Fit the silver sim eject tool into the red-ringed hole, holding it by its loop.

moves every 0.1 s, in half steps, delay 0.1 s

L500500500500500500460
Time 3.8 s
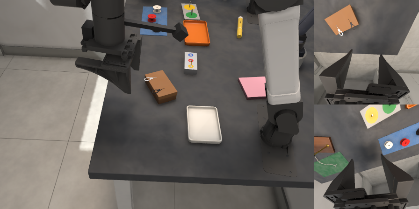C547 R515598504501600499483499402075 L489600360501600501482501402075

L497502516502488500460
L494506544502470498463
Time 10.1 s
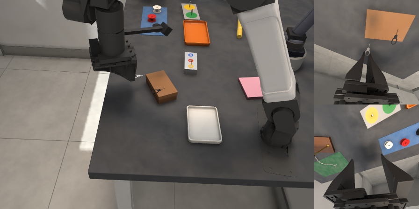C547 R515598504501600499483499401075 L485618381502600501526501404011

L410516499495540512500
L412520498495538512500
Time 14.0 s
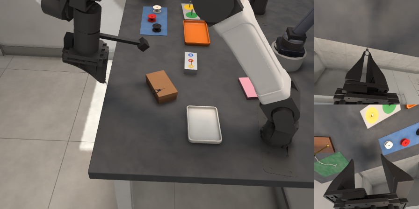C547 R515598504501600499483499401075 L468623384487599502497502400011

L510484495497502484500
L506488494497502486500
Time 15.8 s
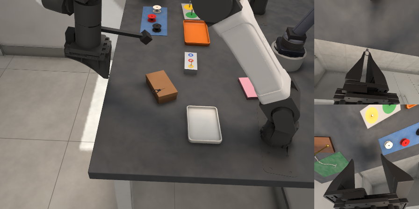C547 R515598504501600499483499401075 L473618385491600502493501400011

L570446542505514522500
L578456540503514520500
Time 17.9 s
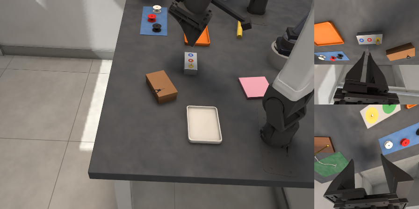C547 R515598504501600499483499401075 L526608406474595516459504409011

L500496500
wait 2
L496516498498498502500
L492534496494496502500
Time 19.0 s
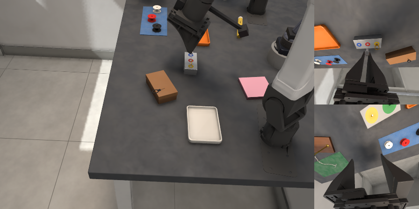C547 R515598504501600499483499401075 L526614405474596512459500409011

hold
hold
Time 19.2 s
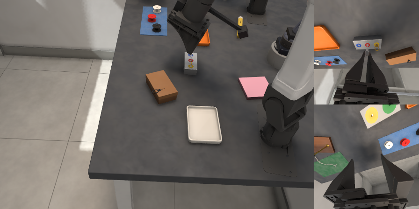C547 R515598504501600499483499401075 L526614405474596512459500409011

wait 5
L498506498498494502500
L494498500500492504500
L494496502
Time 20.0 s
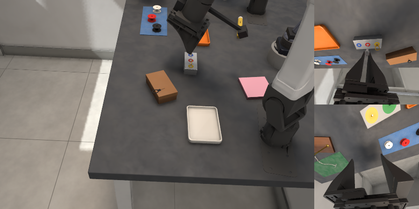C547 R515598504501600499483499401075 L526614405473596512459500409011

L494496502500492504500
hold
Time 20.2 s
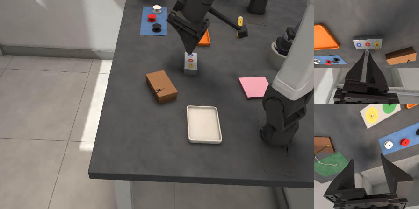C547 R515598504501600499483499401075 L525614405473596512461500408011

hold
hold
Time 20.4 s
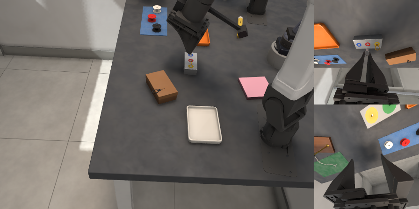C547 R515598504501600499483499401075 L525614405473595512462500408011

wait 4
L500496504502500500500
L504496508504502498500
hold
hold
L504496508
hold
hold
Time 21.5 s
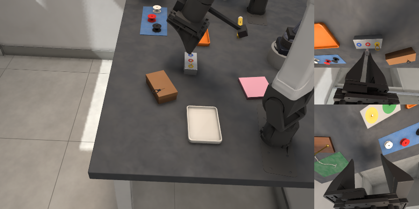C547 R515598504501600499483499401075 L526614405473596512462501408011

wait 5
L502510502498500496500
L502522498494500494500
L502524498492500494500
L502524498
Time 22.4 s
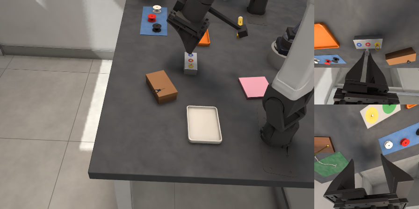C547 R515598504501600499483499401075 L526614405473596512462501408011

hold
hold
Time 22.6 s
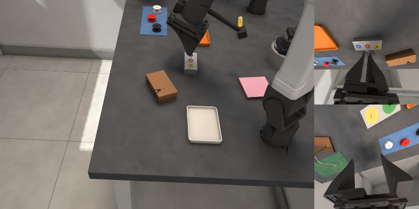C547 R515598504501600499483499401075 L526617405475596509462499408011

hold
hold
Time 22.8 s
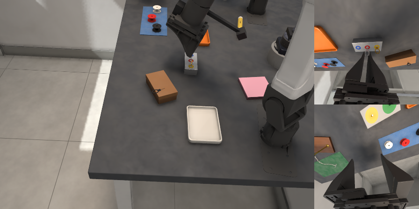C547 R515598504501600499483499401075 L526617405475596509462499408011

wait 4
L498502502502500504500
L496500504505500510500
L494502504507500512500
L494504502
L496504500507500512500
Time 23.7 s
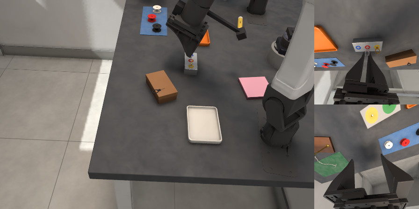C547 R515598504501600499483499401075 L526617405474596510462499408011

L498502500
L498502500
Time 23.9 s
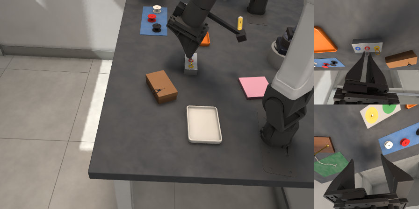C547 R515598504501600499483499401075 L526618405473596511462500408011

L498500500502500508500
hold
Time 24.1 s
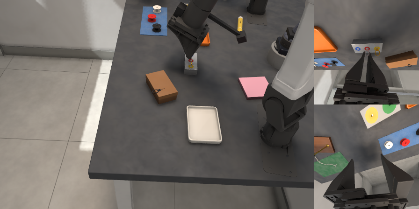C547 R515598504501600499483499401075 L526618405472595512462500408011

hold
hold
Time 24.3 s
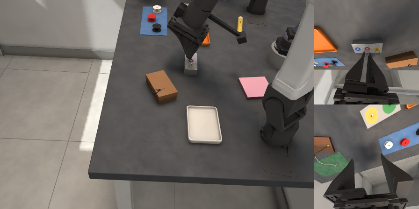C547 R515598504501600499483499401075 L526618405472595512461500408011

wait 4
L498498502502500504510
L498496504502500502500
hold
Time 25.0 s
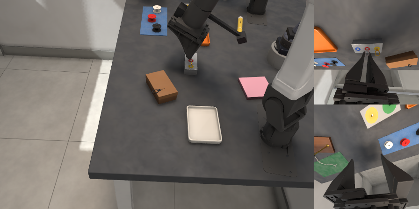C547 R515598504501600499483499401075 L526618405472595512461500408013

L498494504
L494480506
L493462510506500504500
L493448510
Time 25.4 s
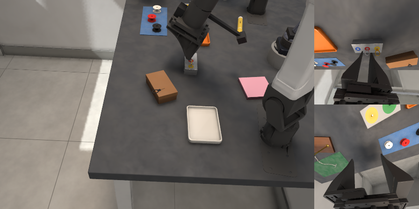C547 R515598504501600499483499401075 L526618405472595512461500408021

L495432510
L496416508
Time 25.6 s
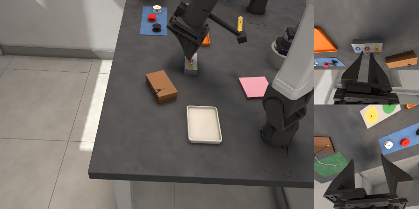C547 R515598504501600499483499401075 L525617405472595512462500408021

L502404504504500504509
L506400500
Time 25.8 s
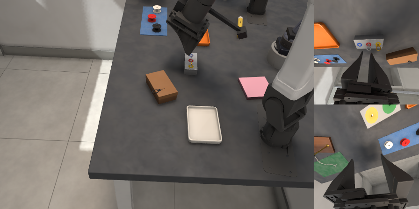C547 R515598504501600499483499401075 L525613406471595513462501408021

L508402496
L510422492
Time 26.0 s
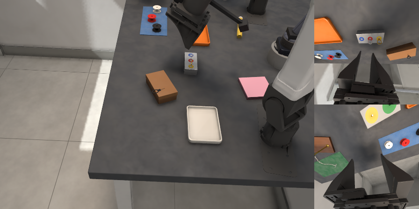C547 R515598504501600499483499401075 L524608407470594514461502408030

hold
hold
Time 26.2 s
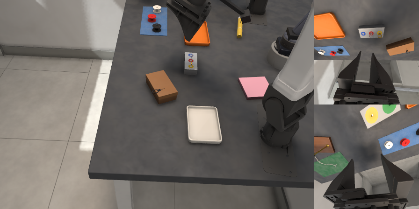C547 R515598504501600499483499401075 L524601407469594515461502408030

hold
hold
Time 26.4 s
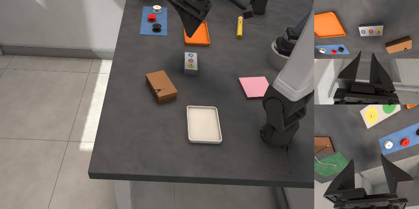C547 R515598504501600499483499401075 L525600406470594514461502408030

hold
hold
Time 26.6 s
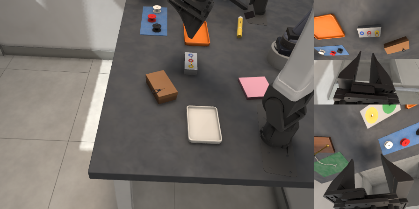C547 R515598504501600499483499401075 L525600405471595513461501408030

hold
hold
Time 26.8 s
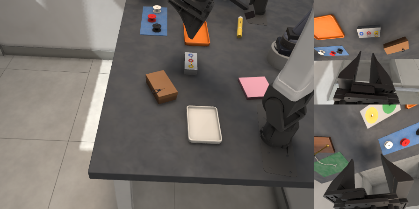C547 R515598504501600499483499401075 L526600405471595513461501408030

L500482506
hold
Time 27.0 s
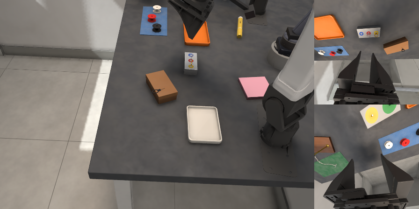C547 R515598504501600499483499401075 L526600405471595513461501408030

hold
hold
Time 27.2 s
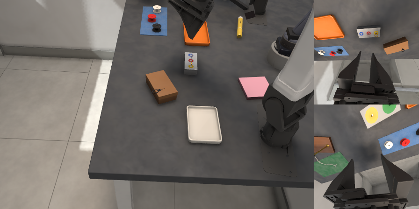C547 R515598504501600499483499401075 L526600405471595512461500408030

hold
hold
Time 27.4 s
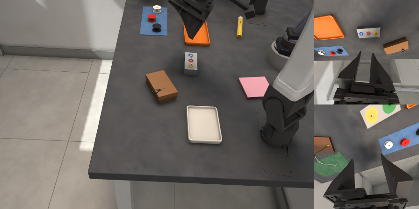C547 R515598504501600499483499401075 L526600405471595512461500408030

done
